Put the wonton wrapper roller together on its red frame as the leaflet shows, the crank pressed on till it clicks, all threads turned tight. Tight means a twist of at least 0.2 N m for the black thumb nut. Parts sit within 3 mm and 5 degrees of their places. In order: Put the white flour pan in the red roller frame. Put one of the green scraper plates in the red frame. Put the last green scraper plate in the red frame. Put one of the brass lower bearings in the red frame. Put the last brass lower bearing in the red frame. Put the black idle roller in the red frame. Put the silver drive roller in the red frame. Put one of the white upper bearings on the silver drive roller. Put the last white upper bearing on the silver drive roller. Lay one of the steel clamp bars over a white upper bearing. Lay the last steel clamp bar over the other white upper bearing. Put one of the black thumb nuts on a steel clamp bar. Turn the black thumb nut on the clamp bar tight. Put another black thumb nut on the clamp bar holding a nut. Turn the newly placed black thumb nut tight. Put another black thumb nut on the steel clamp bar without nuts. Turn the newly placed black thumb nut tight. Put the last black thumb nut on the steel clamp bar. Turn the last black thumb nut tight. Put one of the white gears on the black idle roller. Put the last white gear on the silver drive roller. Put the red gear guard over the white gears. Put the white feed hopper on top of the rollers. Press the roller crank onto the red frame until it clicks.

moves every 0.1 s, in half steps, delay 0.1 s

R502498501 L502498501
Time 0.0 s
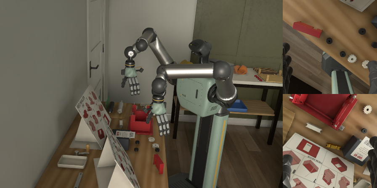C521 R492657674500600500556500417126t500425645i523574647m500574647r477574647e522582746 L532678589500600500444500583126t500576645i523426647m500426647r477426647e607597591

R502496501 L502496501
R501488502e497490495 L502488501e496490501
R501476502e497478497 L501476502e496478501
R503466503e497466497 L503464503e496468501
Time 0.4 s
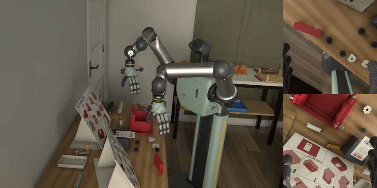C521 R492655674500600500556500417126t500425645i523574647m500574647r477574647e522580745 L532675589500600500444500583126t500576645i523426647m500426647r477426647e607594591

R503456503e499460496 L503456503e496462501
R502448501e502456492 L502448501e495456503
R502446501e503456490 L502446501e494456505
R502454501e500460494 L502454501e495460503
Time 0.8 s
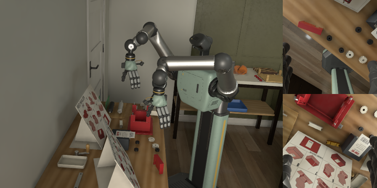C521 R492644674500600500556500417126t500425645i523574647m500574647r477574647e523570745 L532665589500600500444500583126t500576645i523426647m500426647r477426647e607585591

R502458501e499460496 L501458502e495460503
R501460502e499460496 L501458502e495460503
R501460502e497462495 L502460501e496462501
R503458503e497460495 L502460501e496462501
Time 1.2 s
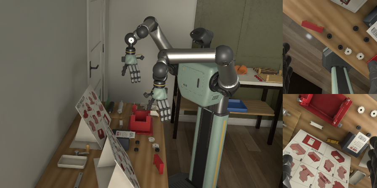C521 R492635674500600500556500417126t500425645i523574647m500574647r477574647e523561745 L532656589500600500444500583126t500576645i523426647m500426647r477426647e607575591

R504458501e499460496 L502458501e494462500
R502458501e500460494 L501456502e496460501
R501462502e497462495 L503460503e496462501
R501462502e497462495 L504462501e496464501
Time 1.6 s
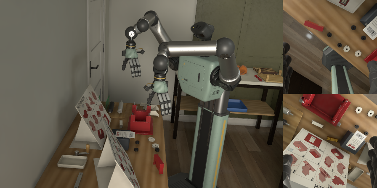C521 R492626674500600500556500417126t500425645i523574647m500574647r477574647e523552745 L532647589500600500444500583126t500576645i523426647m500426647r477426647e607566591

R502458501e497462495 L502458501e494462500
R502456501e498460493 L501456502e494460500
R504458501e497460495 L501458502e494460500
R503458503e497460495 L502458501e494460500
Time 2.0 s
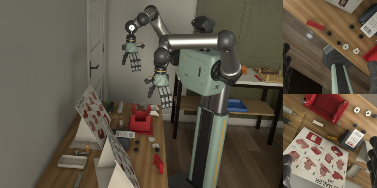C521 R492616674500600500556500417126t500425645i523574647m500574647r477574647e523543745 L532637589500600500444500583126t500576645i523426647m500426647r477426647e607557591

R501460502e497462495 L502460501e496462501
R501464502e495464496 L501464502e494464498
R502474501e492470498 L503474503e495470496
R502486501e495484496 L504486501e494484498
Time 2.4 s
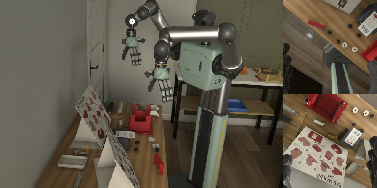C521 R492610674500600500556500417126t500425645i523574647m500574647r477574647e522535746 L532630589500600500444500583126t500576645i523426647m500426647r477426647e607549591

L502496501
hold
hold
R503498503
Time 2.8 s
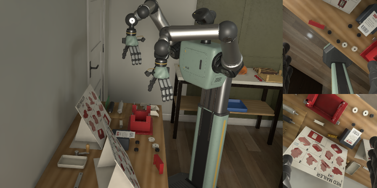C521 R492609674500600500556500417126t500425645i523574647m500574647r477574647e522534745 L532630589500600500444500583126t500576645i523426647m500426647r477426647e607549590

L503496503
L503496503t500496500i500504500m500504500r500504500
Lt500493500i500507500m500507500r500507500
L502496501t500490500i500509500m500509500r500509500
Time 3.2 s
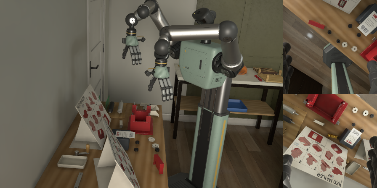C521 R492609674500600500556500417126t500425645i523574647m500574647r477574647e522534746 L532630589500600500444500583121t500570645i523432647m500432647r477432647e607549591

Lt500490500i500510500m500510500r500510500
Lt500491500i500510500m500510500r500510500
Lt500492500i500511500m500511500r500511500
Lt500494500i500511500m500511500r500511500
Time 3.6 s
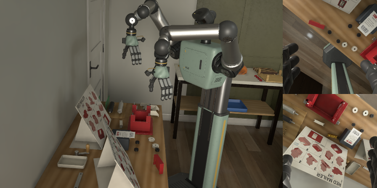C521 R492609674500600500556500417126t500425645i523574647m500574647r477574647e522534746 L532630589500600500444500583101t500561646i523443647m500443647r477443647e607548591

Lt500494500i500511500m500511500r500511500
Lt500494500i500511500m500511500r500511500
L505496504t500492499i500511500m500511500r500511500
Lt500491499i500511500m500511500r500511500
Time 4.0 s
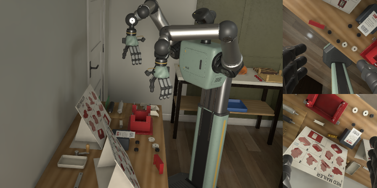C521 R492609674500600500556500417126t500425645i523574647m500574647r477574647e522534746 L532630589500600500444500583081t500554646i523456647m500456647r477456647e607548591

Lt500490500i500512500m500512500r500512500
Lt500490500i500512500m500512500r500512500
Lt500490500i500512500m500512500r500512500
Lt500490500i500512500m500512500r500512500
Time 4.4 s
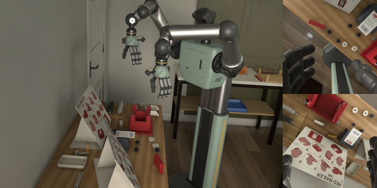C521 R492609674500600500556500417126t500425645i523574647m500574647r477574647e522534746 L532629589500600500444500583056t500544645i523470647m500470647r477470647e607548591

Lt500490500i500512500m500512500r500512500 B504501494
Lt500489500i500506500m500506500r500506500 B512504483
Lt500488500i500506500m500506500r500506500 B522507470
R495502496 Lt500488500 B530509459
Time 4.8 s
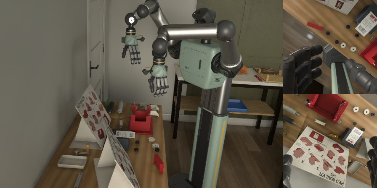C521 R487609678500600500550500414126t500425645i523574647m500574647r477574647e520534746 L521629591499600500449500586032t500530645i523481647m500481647r477481647e598548587

Lt500488500 B537510449
Lt500495499i500504499m500504499r500504499 B542511442
Lt500485494i500509497m500509497r500509497 B546512436
Lt500497500i500500499m500500499r500500499 B550513430
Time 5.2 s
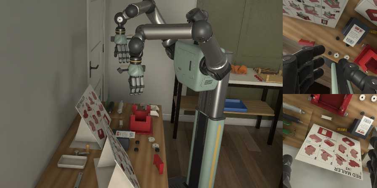C521 R469609688500600500533500406126t500425645i523574647m500574647r477574647e516534749 L486630595500600500466500594014t500518643i523487645m500487645r477487645e565548579

Lt500497500i500500499m500500499r500500499 B550513430
Lt500491497i500503499m500503499r500503499 B550513430
Lt500500501i500497501m500497501r500497501 B549512431
Lt500496499i500501500m500501500r500501500 B545511437
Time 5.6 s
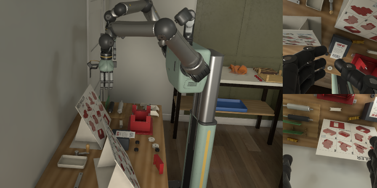C521 R454609702500600500515500401126t500425645i523574647m500574647r477574647e512534754 L454630608500600500484500599009t500514643i523487645m500487645r477487645e523548577

Lt500505503i500496502m500496502r500496502 B540511443
Lt500504502 B533510453
B528508461
Li500499500m500499500r500499500 B520505473
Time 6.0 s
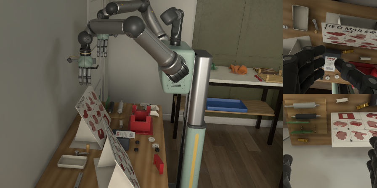C521 R444609715500600500500500400126t500425645i523574647m500574647r477574647e510534758 L430629623500600500499500600017t500518645i523484647m500484647r477484647e494548581

B510503486
hold
hold
hold
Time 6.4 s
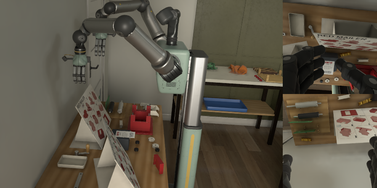C521 R444609718500600500498500400126t500425645i523574647m500574647r477574647e509534759 L427629625500600500502500600018t500519645i523483647m500483647r477483647e489548582

hold
hold
hold
hold
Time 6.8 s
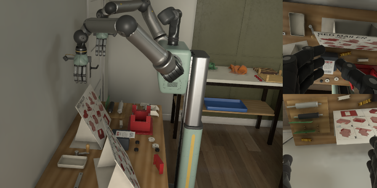C521 R443609718500600500498500400126t500425645i523574647m500574647r477574647e509534759 L426630625500600500502500600018t500519645i523483647m500483647r477483647e489548583

hold
hold
R504498499 L506522481
L504550459
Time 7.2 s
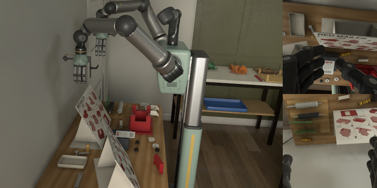C521 R443609718500600500498500400126t500425645i523574647m500574647r477574647e509534759 L427631624499600500502500600018t500519645i523483647m500483647r477483647e489549581

L503570440
L503576434
L506582431
L508578433500502500500
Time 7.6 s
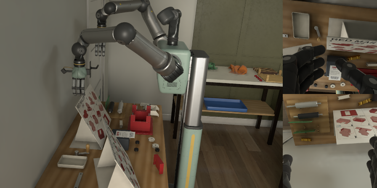C521 R443609717500600500498500400126t500425645i523574647m500574647r477574647e509534759 L427648610500600500502500600018t500519645i523483647m500483647r477483647e488558570

L507578435
L505580435e497558453
L505580435e499570449
L503580434e501568454
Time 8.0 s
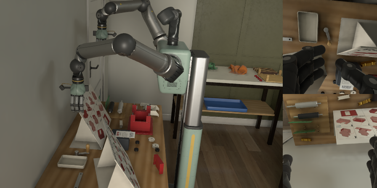C521 R443609718500600500498500400126t500425645i523574647m500574647r477574647e509534759 L428666595500600500503500600018t500519645i523483647m500483647r477483647e488570559

L504580432e504566457
L505578435e507560462
L507580435499502502500e508562467
L505578435e509562471
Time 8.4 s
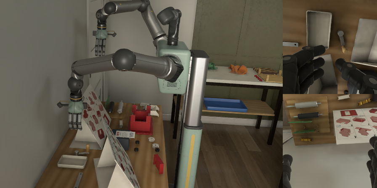C521 R443609717500600500498500400126t500425645i523574647m500574647r477574647e509534759 L428684580500600500503500600018t500519645i523483647m500483647r477483647e490584550

L503578436e507560477
L505580435e506562481
L505582441e501552490
R503500503 L505582449
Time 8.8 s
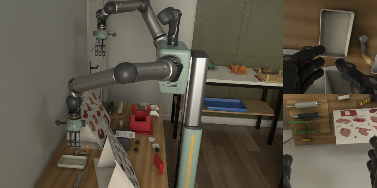C521 R443609717500600500498500400126t500425645i523574647m500574647r477574647e509534759 L429703566500600500504500600018t500519645i523483647m500483647r477483647e492596546

L503572470
L503556489
L502530499
hold
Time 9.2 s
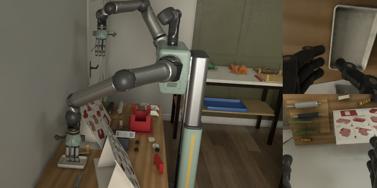C521 R443609717500600500498500400126t500425645i523574647m500574647r477574647e509534759 L429715561500600500504500600018t500519645i523483647m500483647r477483647e490603547

hold
hold
hold
L501498502
L501498504
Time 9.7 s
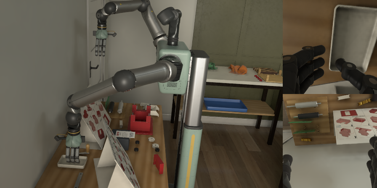C521 R443609717500600500498500400126t500425645i523574647m500574647r477574647e509534759 L429715561500600500504500600018t500519645i523483647m500483647r477483647e490603547

hold
hold
hold
hold
L501504502
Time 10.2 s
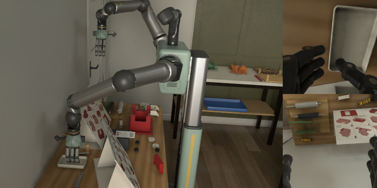C521 R443609717500600500498500400126t500425645i523574647m500574647r477574647e509534759 L429715561500600500504500600018t500519645i523483647m500483647r477483647e490603547

L501508502
L501510502500502500500
L501508502
L501508502
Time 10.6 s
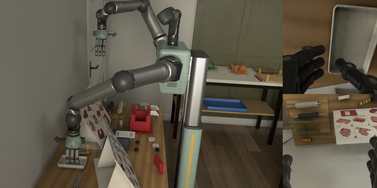C521 R443609717500600500498500400126t500425645i523574647m500574647r477574647e509534759 L429718562500600500504500600018t500519645i523483647m500483647r477483647e489604548

L502508501
L502508501
L501508502
L501508502
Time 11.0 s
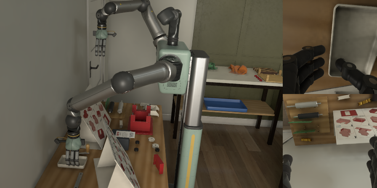C521 R443609717500600500498500400126t500425645i523574647m500574647r477574647e509534759 L429720561500600500504500600018t500519645i523483647m500483647r477483647e489605548

L501508502
L501508502
L503510503
L504510501
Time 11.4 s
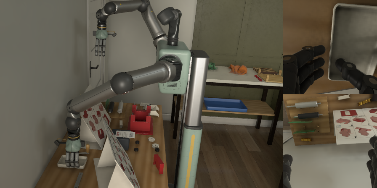C521 R443609717500600500498500400126t500425645i523574647m500574647r477574647e509534759 L429723562500600500504500600018t500519645i523483647m500483647r477483647e488606549

L502508501
L501508502
L501508502
hold
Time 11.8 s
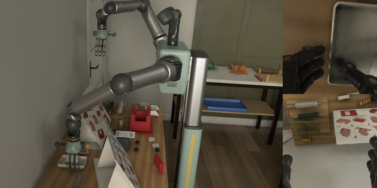C521 R443609717500600500498500400126t500425645i523574647m500574647r477574647e509534759 L429725562500600500504500600018t500519645i523483647m500483647r477483647e487608549

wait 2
Lt500497500i500503500m500503500r500503500
Lt500494500i500505500m500505500r500505500
Li500505500m500505500r500505500
Lt500494500i500505500m500505500r500505500
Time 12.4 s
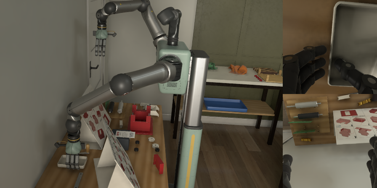C521 R443609717500600500498500400126t500425645i523574647m500574647r477574647e509534759 L429725562500600500504500600010t500515645i523487647m500487647r477487647e487608549

Lt500494500i500505500m500505500r500505500
Lt500494500i500505500m500505500r500505500
Lt500494500i500505500m500505500r500505500
Lt500496498i500502499m500502499r500502499
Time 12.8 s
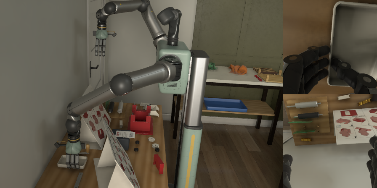C521 R443609717500600500498500400126t500425645i523574647m500574647r477574647e509534759 L429725562500600500504500600000t500510646i523492647m500492647r477492647e487608549

Lt500482490i500509495m500509495r500509495
Lt500470479i500516491m500516491r500516491
Lt500466475i500519490m500519490r500519490
hold
Li500519490m500519490r500519490
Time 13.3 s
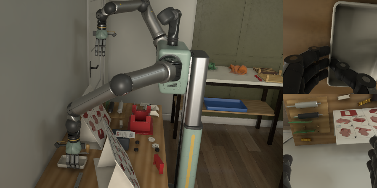C521 R443609717500600500498500400126t500425645i523574647m500574647r477574647e509534759 L429725562500600500504500600000t500507644i523493646m500493646r477493646e487608549

hold
hold
L503464503500496500500
L506432508500492500500
L509408517502480501500
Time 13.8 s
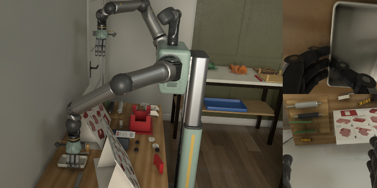C521 R443609717500600500498500400126t500425645i523574647m500574647r477574647e509534759 L429718562500600500501500600000t500507644i523493646m500493646r477493646e489604547

L515402526500470500500
L519398535500466500500
L523400542501464498500e515462492
L524402545501464498500e511460497
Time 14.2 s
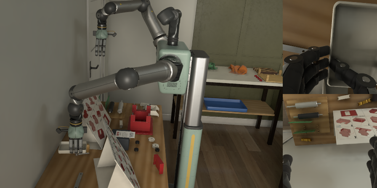C521 R443609717500600500498500400126t500425645i523574647m500574647r477574647e509534759 L432700568499600500480500598000t500507644i523493646m500493646r477493646e495596543

L522404546501464498500
L524404545501464498500e507456504
L522404544501464498500e506446508
L524402545501464498500e506434514
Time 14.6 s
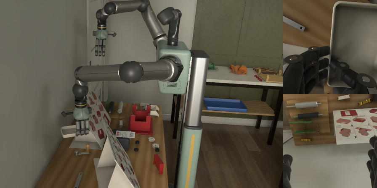C521 R443609717500600500497500400126t500425645i523574647m500574647r477574647e509534759 L436679577500600501455499589000t500507644i523493646m500493646r477493646e499586543

L525406547501464498500e506428521
L529412557498464499500e505430525
L534426567498464499500e500440527
L541452579501464498500e494458527
